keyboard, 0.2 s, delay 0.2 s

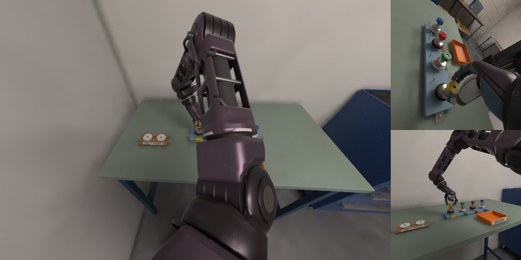R 18 433 453, -1 100 0, 74 0 -68, 32, tips 13 17 104, 20 61 105, 6 61 106, -8 33 56, -18 33 50. Base. Head -61 46. Camera 1370, 0 72 69, 100 0 0

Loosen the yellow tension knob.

> x14 thumb 0 2 0 index 0 -3 0 middle 0 -4 0
